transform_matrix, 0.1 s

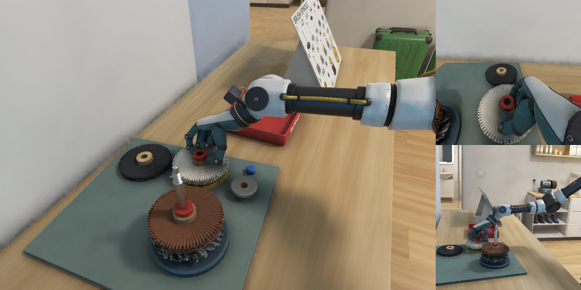R 563 -541 823, 36 43 -83, 77 -64 0, 23, tips 17 20 107, 17 72 108, 6 45 63, -10 43 56, -22 42 51. Base. Camera 484 -57 1250, 6 -78 -62, -100 -2 -6
matrix: 0.529 0.767 0.362 0.563 0.634 -0.642 0.431 -0.541 0.563 0.001 -0.826 0.823; gripper: 0.023; thumb: 0.017 0.020 0.107; index: 0.017 0.072 0.108; middle: 0.006 0.045 0.063; ring: -0.010 0.043 0.056; little: -0.022 0.042 0.051
base: 0.000 0.000 0.000

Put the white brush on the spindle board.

matrix: 0.529 0.766 0.364 0.564 0.633 -0.642 0.432 -0.541 0.565 0.002 -0.825 0.823; gripper: 0.037; thumb: 0.015 0.007 0.116; index: 0.015 0.089 0.118; middle: 0.006 0.044 0.068; ring: -0.010 0.041 0.060; little: -0.021 0.040 0.053
